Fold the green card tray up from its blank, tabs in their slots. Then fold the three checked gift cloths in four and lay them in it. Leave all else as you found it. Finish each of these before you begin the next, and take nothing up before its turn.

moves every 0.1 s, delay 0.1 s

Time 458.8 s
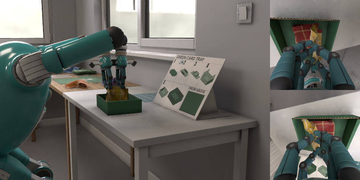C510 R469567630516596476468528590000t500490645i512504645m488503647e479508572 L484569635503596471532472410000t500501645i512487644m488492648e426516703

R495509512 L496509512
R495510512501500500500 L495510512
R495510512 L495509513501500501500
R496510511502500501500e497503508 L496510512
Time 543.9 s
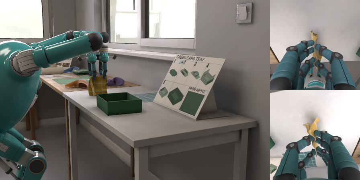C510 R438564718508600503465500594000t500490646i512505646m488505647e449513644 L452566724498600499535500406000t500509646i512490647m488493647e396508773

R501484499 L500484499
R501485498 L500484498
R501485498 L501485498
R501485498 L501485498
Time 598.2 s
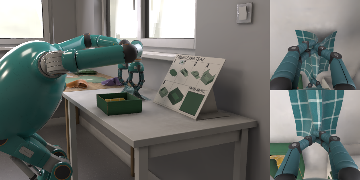C510 R502576690500600500593500537000t500495646i512501645m488506648e492525617 L485579732500600500593500536000t500505645i512494647m488499645e421512772

R502487502 L503487502
R503487502500500499500e498490503 L503487502
R504488503 L503488502500499500500
R504488503 L504488502
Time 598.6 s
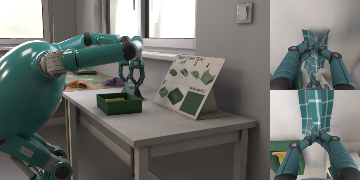C510 R504571691500600500593500537000t500495646i512501645m488506648e492522618 L486573733500600500593500536000t500505645i512494647m488499645e421510771

R504490503 L505490503500500500500
R505489503 L505489502
R505490503 L505490502
R505490503 L506490503
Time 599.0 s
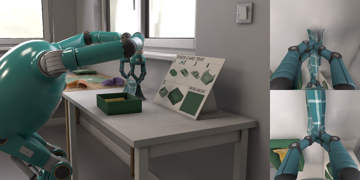C510 R505566692500600500593500537000t500495646i512501645m488506648e491520620 L488568734500600500593500537000t500505645i512494647m488499645e422508770

R505491503 L506491503
R505492503 L505492503
R505493503 L504494503
R504495503 L504495502
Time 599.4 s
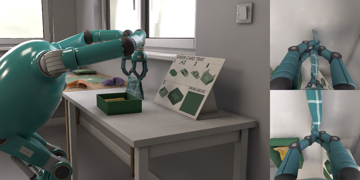C510 R508562693500600500593500537000t500495646i512501645m488506648e490518623 L490564736500600500593500537000t500505645i512494647m488499645e423507769

R502497501 L503497501
hold
R500500500
hold
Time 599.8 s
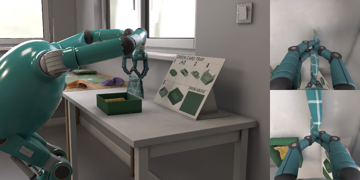C510 R509560694500600500593500537000t500495646i512501645m488506648e490517624 L491563736500600500593500537000t500505645i512494647m488499645e423507768

hold
hold
hold
hold
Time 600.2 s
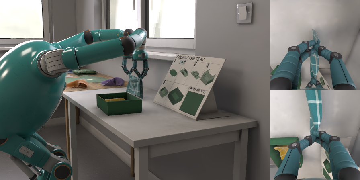C510 R509560694500600500593500537000t500495646i512501645m488506648e490517624 L491563736500600500593500537000t500505645i512494647m488499645e423507768

hold
hold
hold
hold
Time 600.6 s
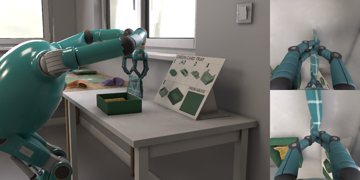C510 R509560694500600500593500537000t500495646i512501645m488506648e490517624 L491563736500600500593500537000t500505645i512494647m488499645e423507768

hold
hold
hold
hold
